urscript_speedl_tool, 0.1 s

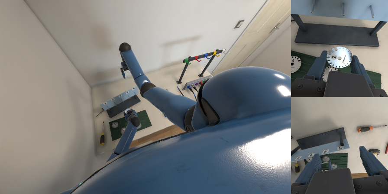R -132 584 604, 0 100 0, 87 0 49, 94. L -155 817 364, -36 68 64, 89 5 45, 59. Camera 928, 0 84 54, 100 0 0

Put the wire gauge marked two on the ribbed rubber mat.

speedl(in_tool([0.000, 0.000, 0.000, 0.00, 0.00, 0.00]), a=5) # right
rq_move(0) # right
speedl(in_tool([-0.084, 0.104, 0.005, -0.08, -0.72, 0.08]), a=5) # left
rq_move(123) # left
